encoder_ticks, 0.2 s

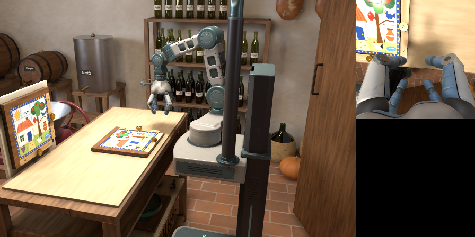R joints 105 -92 6 116 -1 58 116, 334 -233 957, 0 1 -100, -62 -78 -1, 69, tips 0 -44 157, 45 0 157, 0 44 157, -44 0 157. Torso joints 570. Base. Camera -165 1301 1510, 24 -90 -35, -97 -26 0
3241,1007,2115,3366,2041,2710,3364,69,0,-44,157,45,0,157,0,44,157,-44,0,157,570,0,0,2048

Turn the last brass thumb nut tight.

3233,1100,2139,3294,2051,2758,3271,70,0,-44,157,45,0,157,0,44,157,-44,0,157,570,0,0,2048
